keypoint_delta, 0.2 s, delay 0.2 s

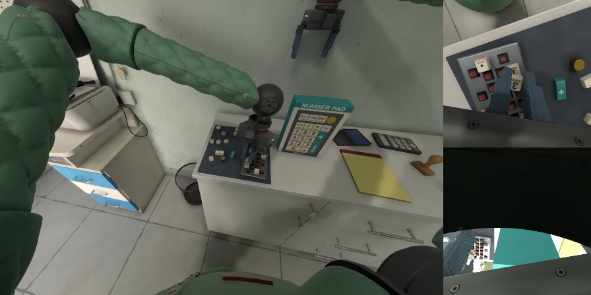R 326 140 637, 0 100 0, 99 0 11, 110. L 92 398 350, -15 98 -15, -73 -1 68, 15. Camera 465, 0 70 71, 100 0 0

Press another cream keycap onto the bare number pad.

R500500499500500501500500501 L524503487520499472526499502
